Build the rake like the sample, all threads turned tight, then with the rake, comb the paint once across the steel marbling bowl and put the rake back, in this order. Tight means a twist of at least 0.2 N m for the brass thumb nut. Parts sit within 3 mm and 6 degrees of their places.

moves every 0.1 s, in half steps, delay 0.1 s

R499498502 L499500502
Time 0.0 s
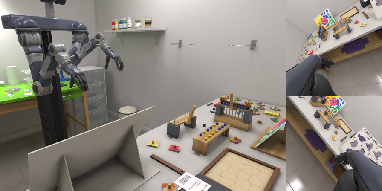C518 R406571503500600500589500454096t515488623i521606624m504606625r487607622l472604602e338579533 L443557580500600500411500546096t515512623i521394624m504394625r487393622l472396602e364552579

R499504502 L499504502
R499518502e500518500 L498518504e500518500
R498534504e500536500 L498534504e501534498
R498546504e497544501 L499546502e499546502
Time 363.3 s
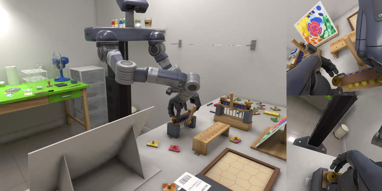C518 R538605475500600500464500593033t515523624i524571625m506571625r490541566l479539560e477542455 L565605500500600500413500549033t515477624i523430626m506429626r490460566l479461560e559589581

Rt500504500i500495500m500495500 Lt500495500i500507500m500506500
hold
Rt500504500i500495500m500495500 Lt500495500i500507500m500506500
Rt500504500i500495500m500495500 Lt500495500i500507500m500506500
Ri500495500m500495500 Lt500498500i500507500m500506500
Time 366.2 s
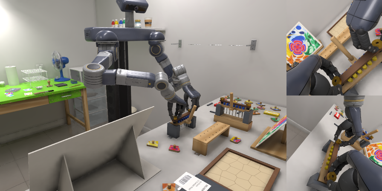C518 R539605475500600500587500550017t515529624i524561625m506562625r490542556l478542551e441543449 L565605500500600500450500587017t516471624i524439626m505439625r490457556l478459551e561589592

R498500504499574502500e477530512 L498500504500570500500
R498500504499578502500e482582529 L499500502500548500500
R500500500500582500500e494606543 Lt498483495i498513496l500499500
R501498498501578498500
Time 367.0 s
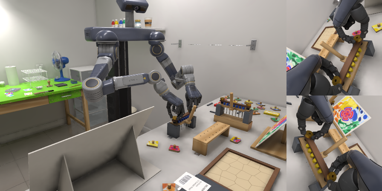C518 R539605474500600500596500473017t515530624i524561625m506562626r490542556l478542551e439562457 L565605500500600500482500598017t516470624i525439626m506438625r490457556l478458551e564587596

R497498501499510502500
R499500502501550503500
R499500502500582500500
R499498502498562499500
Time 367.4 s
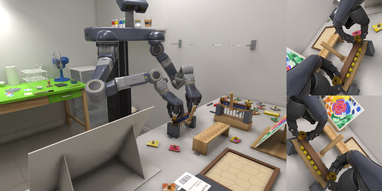C518 R539605474500600500582501443017t515530624i524561625m506562626r490542556l478542551e445568460 L565605500500600500482500598017t516470624i525439626m506438625r490457556l478458551e564587596

R499498502500524500500
hold
hold
R498498499499548502500e548510511
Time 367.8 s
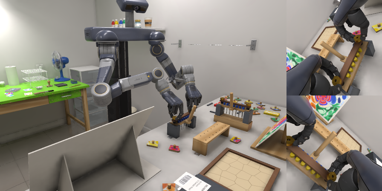C518 R538605474500600501573501432017t515529624i524561625m506562626r490542556l478542551e447569461 L565605500500600500482500598017t516470624i525439626m506438625r490457556l478458551e564587596

R498498499500590500500
R498498504498568499500
Rt502516495r500501499
hold
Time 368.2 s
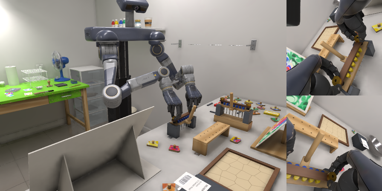C518 R539605475500600500541500409017t515529624i524561625m506562626r490542556l478542551e459573466 L565605500500600500482500598017t515470624i525439626m506438625r490457556l478458551e564587596

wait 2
Rt502514496m500492497
Rt501506499i499498500m500497499
Rt500499500i500501500m500501500
Rt500498500i500502500m500502500
Rt500498500i500503500m500503500
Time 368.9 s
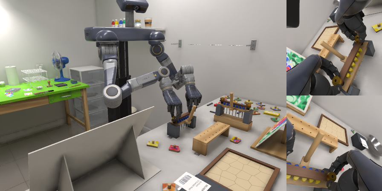C518 R538604474500600500541500409021t515527624i524562625m506564626r490543556l478542551e459573466 L565605500500600500482500598017t515470624i525439626m506438625r490457556l478458551e564587596

Rt500497500i500504500m500504500
R499500502t500495500i500507500m500507500r500499504l501498502
Ri500506500l501497503 Lt500483495
Rt500498500r500497504l500498505
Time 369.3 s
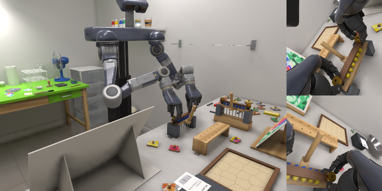C518 R538605474500600500541500409030t515523624i524568625m506569626r490542558l479541552e459573466 L565605500500600500482500598017t515470624i525439626m506438625r490457556l478458551e564587596

Ri500502500r500499505
Rr500500504l500500502
R499494502r500500504l501500502
R500490500500498500500
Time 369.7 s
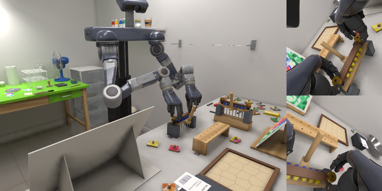C518 R538605474500600500541500409034t515522624i524571625m506571626r490541563l478539556e459573466 L565605500500600500482500598017t515470624i525439626m506438625r490457556l478458551e564587596

R500492500500460500500r500500502l501500502e465484480
R500496500500414500500l500500502e419470466
R496498500500390500500r500500501
R497498503502386501500e410450466
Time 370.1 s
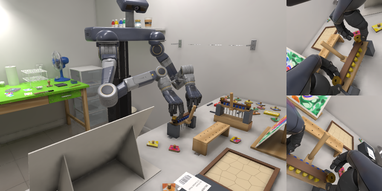C518 R539603474499600500575501433034t515522624i524571625m506571626r490540566l479539559e446568460 L565605500500600500482500598017t515470624i525439626m506438625r490457556l478458551e564587596

R498498504501396498500
R499498502501406498500
R499498502503412499500
R500498500501414498500
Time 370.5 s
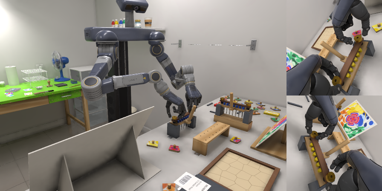C518 R538604475498600499600502503034t515522624i524571625m506571626r490540566l478539559e437556454 L565605500500600500482500598017t515470624i525439626m506438625r490457556l478458551e564587596

R500498500501416498500
R499498502501414498500
R499498502501404498500 Lt500483494i497513495m500506498
R498498504500396500500
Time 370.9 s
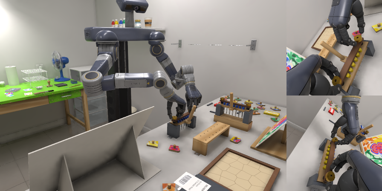C518 R538604474500600499578501563034t515522624i524571625m506571626r490540566l478539559e445554452 L565605500500600500482500598017t515470624i525439626m506438625r490457556l478458551e564587596

R500498504500390500500e602476498
R501498503500394500500
R499502502500432500500
R498506504500474500500
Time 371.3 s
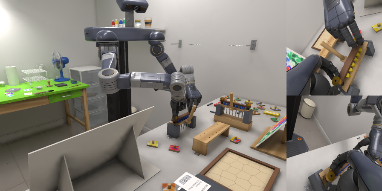C518 R539603475500600500513500599034t515522624i524571625m506571626r490540566l478539559e464550453 L565605500500600500482500598017t515471624i524440626m506439625r490457556l478458551e564587596

R496506500500496500500
hold
hold
hold
